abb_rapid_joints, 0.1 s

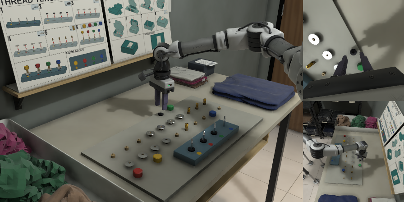R joints 38 97 -106 79 -80 75 136, 840 0 58, 1 0 -100, 99 -11 1, 38. Torso joints 648. Base. Camera -42 793 597, 70 -59 -40, -64 -77 0
MoveAbsJ [38.0,97.2,-106.0,79.3,-80.0,75.3,135.5], vmax, fine, tool0;
g_MoveTo 38.1;
Set_torso [648.2];
Set_base [0.0,0.0,0.0];

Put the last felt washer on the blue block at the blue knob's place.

MoveAbsJ [37.9,97.1,-106.0,79.0,-79.8,75.5,135.7], vmax, fine, tool0;
